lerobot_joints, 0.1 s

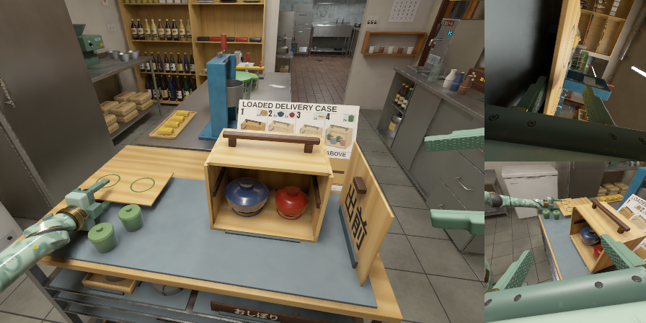R joints 47 52 -1 129 -102 90 -52, 419 -185 1203, 35 85 -40, 93 -27 25, 110. L joints 36 48 -30 55 0 13 -42, 667 524 879, 99 -1 -16, 16 0 99, 60. Torso joints 314. Base. Head 9 33. Camera 163 13 1370, 83 12 -55, 15 -99 0
{"right_j1.pos": 46.6, "right_j2.pos": 52.3, "right_j3.pos": -1.3, "right_j4.pos": 128.6, "right_j5.pos": -102.2, "right_j6.pos": 89.7, "right_j7.pos": -51.7, "right_grip.pos": 100, "left_j1.pos": 35.9, "left_j2.pos": 47.6, "left_j3.pos": -30.4, "left_j4.pos": 55.2, "left_j5.pos": -0.5, "left_j6.pos": 13.2, "left_j7.pos": -41.8, "left_grip.pos": 55, "t1.pos": 314.3, "forward.pos": 0.0, "left.pos": 0.0, "turn_left.pos": 0.0, "pan.pos": 8.6, "tilt.pos": 33.2}

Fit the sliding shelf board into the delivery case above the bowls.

{"right_j1.pos": 46.6, "right_j2.pos": 52.3, "right_j3.pos": -1.3, "right_j4.pos": 128.6, "right_j5.pos": -102.2, "right_j6.pos": 89.7, "right_j7.pos": -51.7, "right_grip.pos": 100, "left_j1.pos": 36.1, "left_j2.pos": 47.6, "left_j3.pos": -30.5, "left_j4.pos": 55.1, "left_j5.pos": -0.5, "left_j6.pos": 13.1, "left_j7.pos": -41.7, "left_grip.pos": 18, "t1.pos": 314.3, "forward.pos": 0.0, "left.pos": 0.0, "turn_left.pos": 0.0, "pan.pos": 8.5, "tilt.pos": 33.3}
